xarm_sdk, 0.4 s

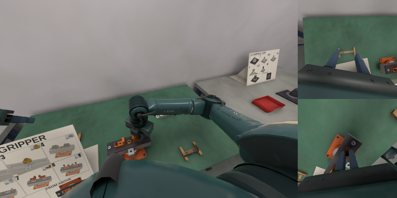R 341 -53 968, 1 1 -100, -69 -72 -2, 12. L 467 376 1104, 47 -15 -87, -30 -95 1, 48. Base. Head -17 43. Camera 109 -24 1426, 70 -22 -68, -29 -96 0
right.set_servo_cartesian([340.9, -53.2, 967.8, -179.0, 0.0, -43.6])
right.set_gripper_position(92)
left.set_servo_cartesian([467.0, 375.7, 1104.0, 179.5, -29.5, -17.0])
left.set_gripper_position(368)
base.move(0.0, 0.0, 0.0)
head.move(-17.1, 42.9)

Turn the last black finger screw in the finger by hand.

right.set_servo_cartesian([341.9, -53.4, 969.8, -179.4, 0.5, -84.0])
right.set_gripper_position(0)
left.set_servo_cartesian([466.8, 375.7, 1104.0, 179.5, -29.5, -17.0])
base.move(0.0, 0.1, 0.0)
